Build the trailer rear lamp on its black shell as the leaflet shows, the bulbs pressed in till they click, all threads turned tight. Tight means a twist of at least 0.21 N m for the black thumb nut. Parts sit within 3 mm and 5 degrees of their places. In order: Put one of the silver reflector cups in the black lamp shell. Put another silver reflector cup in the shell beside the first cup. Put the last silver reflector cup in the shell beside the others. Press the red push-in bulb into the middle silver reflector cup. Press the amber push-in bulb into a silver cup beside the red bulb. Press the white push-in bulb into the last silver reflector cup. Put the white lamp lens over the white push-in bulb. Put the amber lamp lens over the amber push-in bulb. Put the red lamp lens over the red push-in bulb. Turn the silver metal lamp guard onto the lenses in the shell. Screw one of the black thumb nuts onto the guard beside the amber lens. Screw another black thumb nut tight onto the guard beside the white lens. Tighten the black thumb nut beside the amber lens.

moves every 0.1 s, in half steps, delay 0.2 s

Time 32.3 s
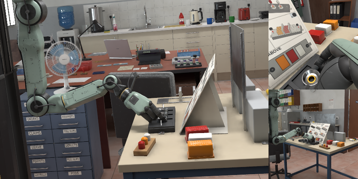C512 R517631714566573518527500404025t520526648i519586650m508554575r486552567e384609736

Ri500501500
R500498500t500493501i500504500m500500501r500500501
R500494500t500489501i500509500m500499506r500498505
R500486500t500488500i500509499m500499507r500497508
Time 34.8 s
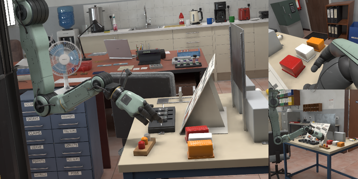C512 R508619662569569520527501404018t520530648i520583649m508552589r487548579e395609731

R453492413i500501501
R453498419498500499500
R459504427
R471520450
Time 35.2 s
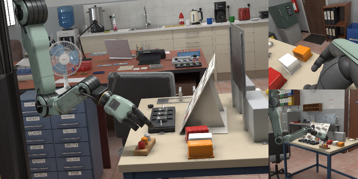C512 R497617643570568520528500404022t519528648i520586650m508552589r487548580e397609725

R485530474
R494522492
R498508499
hold
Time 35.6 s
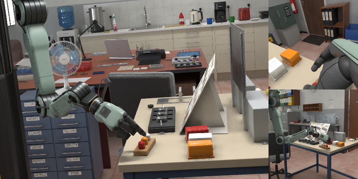C512 R493622636570568520528500404022t519528648i520586650m508552589r487548580e397608723

hold
R500514500t500501500i500497500
R499530502t500502500i500496499
R500534503t501507499i501492498m500500498r500500498
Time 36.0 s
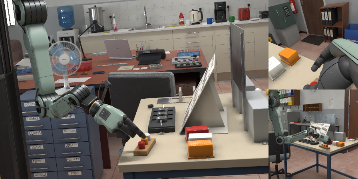C512 R493623636570568520527500404022t519528648i520586650m508552589r487548580e397608723

R500530500t500499500i500499500m500500501r500500501
R500522500t500503500i500496500m500500499r500500499
R500514500t499498501i499503501m500500501r500500501
hold
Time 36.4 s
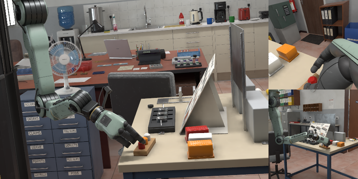C512 R493630636570568520527500404017t520531648i520581649m508552589r487548579e396609725

Rt500499500
Ri500501500
hold
Rt500502500i500498500
Rt500505500i500495500
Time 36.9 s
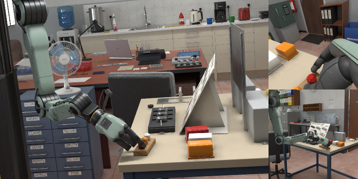C512 R493631636570568520527500404017t519531648i520582650m508552589r487548580e396609725

R497500500t500509500i501492500
Rt500510500i501490500
Rt500503499i500496499
Rt501507497i501492497m500500497r500500497
Rt501513496i502486495m500500496r500500496
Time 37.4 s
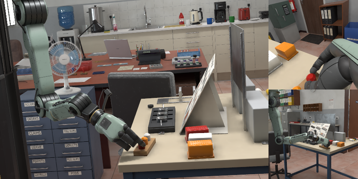C512 R493631636570568520527500404009t519536649i521576650m508552589r487548579e396609725

Ri502487496
R500498500t502514496m500500496r500500497
R500478500i502487496m500500496r500500497
R502456504m500500496r500500497
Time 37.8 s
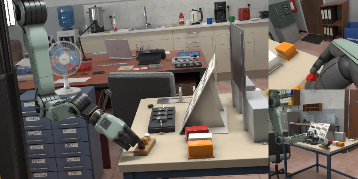C512 R493630636570568520527500404007t519537648i521575649m508552584r487549575e396609725

R506442521m500500496r500501497
R511436543m500500496r500501497
R516448568
R521464588m500501497r500501497
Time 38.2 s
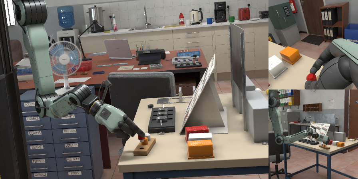C512 R494619641570568520527500404007t519538648i521575649m508552580r487549571e396609726

R526480597
R526490600
R525498601m500501499r500501498
R525500601
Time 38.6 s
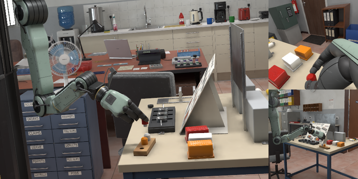C512 R499613662570569519526500404008t519538648i521575649m508553577r487550569e391609734

R525500601
R526500600
R526500600
R525500601
